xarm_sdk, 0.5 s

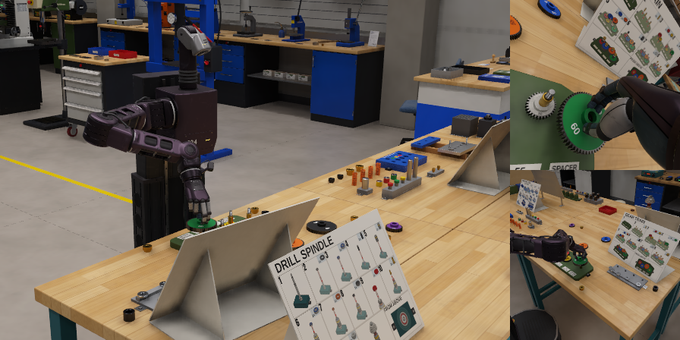R 451 -189 956, -1 0 -100, 99 -17 -1, 21, tips 11 25 105, 20 57 105, 6 59 106, -8 36 47, -18 35 42. Base. Camera 2054 -1138 1671, -78 56 -29, 58 82 2
arm.set_servo_cartesian([451.4, -188.5, 955.6, -179.5, 0.2, 80.4])
arm.set_gripper_position(217)
arm.move_thumb(10.5, 24.8, 104.7)
arm.move_index(20.1, 57.1, 105.2)
arm.move_middle(6.3, 58.8, 105.6)
arm.move_ring(-8.1, 36.1, 46.8)
arm.move_little(-18.4, 35.2, 42.4)
base.move(0.0, 0.0, 0.0)

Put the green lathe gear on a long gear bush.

arm.set_servo_cartesian([451.3, -188.7, 944.8, -179.6, 0.2, 80.4])
arm.set_gripper_position(57)
arm.move_thumb(14.5, 46.8, 96.7)
arm.move_index(18.6, 46.5, 102.2)
arm.move_middle(5.6, 46.2, 100.5)
arm.move_ring(-8.2, 36.2, 46.6)
arm.move_little(-18.1, 35.2, 42.4)
base.move(0.1, 0.1, 0.0)
